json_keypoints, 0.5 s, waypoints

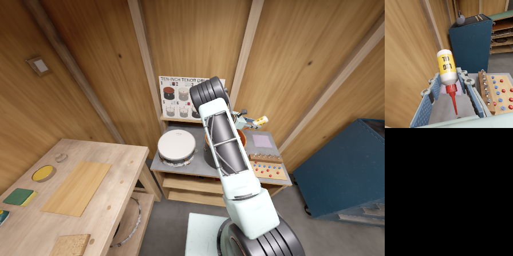R 631 -189 246, 28 -88 -37, -95 -31 0, 41. Base. Camera 1 144 809, 70 7 -71, 11 -99 0
{"arm": {"points": [596.8, -83.3, 290.8, 660.2, -180.0, 246.4, 601.7, -198.9, 246.5]}, "base": [0.0, 0.0, 0.000]}

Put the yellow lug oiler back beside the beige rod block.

{"arm": {"points": [596.6, -83.2, 290.7, 658.3, -180.5, 246.7, 603.4, -198.3, 246.8]}}
